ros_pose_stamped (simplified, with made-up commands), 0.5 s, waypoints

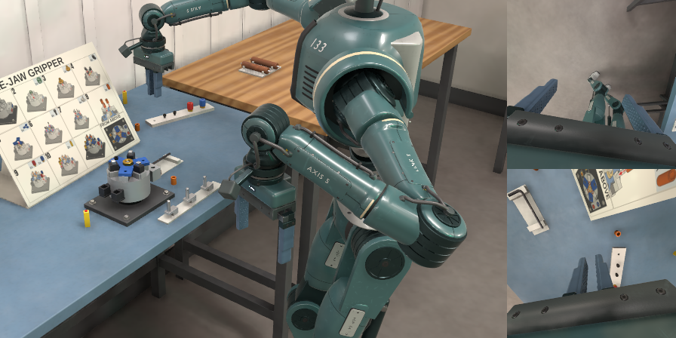R 511 -425 142, 0 1 -100, 77 -64 0, 15. L 232 420 238, -1 -1 -100, 58 -82 0, 110. Base. Camera 273 1456 945, -2 -87 -48, -100 1 3
right_pose: {position: {x: 0.5107, y: -0.4247, z: 0.1420}, orientation: {x: -0.906, y: -0.422, z: -0.003, w: 0.004}}
right_gripper: {position: 0.0146}
left_pose: {position: {x: 0.2315, y: 0.4197, z: 0.2380}, orientation: {x: 0.953, y: 0.303, z: -0.006, w: 0.001}}
left_gripper: {position: 0.1100}
base: {forward: 0.0000, left: 0.0000, turn_left: 0.000}

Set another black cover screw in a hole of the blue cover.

right_pose: {position: {x: 0.4910, y: -0.5413, z: 0.0806}, orientation: {x: -0.899, y: -0.438, z: -0.002, w: 0.000}}
left_pose: {position: {x: 0.2316, y: 0.4198, z: 0.2380}, orientation: {x: 0.953, y: 0.303, z: -0.006, w: 0.001}}
base: {forward: 0.0001, left: 0.0000, turn_left: 0.000}
